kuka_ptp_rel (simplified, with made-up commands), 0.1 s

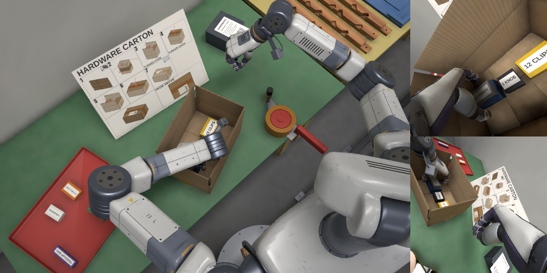R joints 57 37 -44 85 79 -80 -31, 606 -175 1038, -2 -3 -100, 42 91 -4, 0, tips 15 42 123, 22 51 126, 4 50 125, -13 51 122, -28 53 110. L joints 79 22 -115 107 52 -89 126, 455 98 868, -20 4 -98, -82 -56 14, 79, tips 15 0 124, 24 -94 125, 7 -94 125, -10 -40 64, -21 -39 58. Torso joints 779. Base. Camera 103 247 2030, 33 -19 -93, -52 -86 0

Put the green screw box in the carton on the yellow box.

L: PTP_REL {A1 1.46, A2 0.24, A3 1.52, A4 1.06, A5 1.75, A6 -1.48, A7 -0.69}
L: GRIP(79.1)
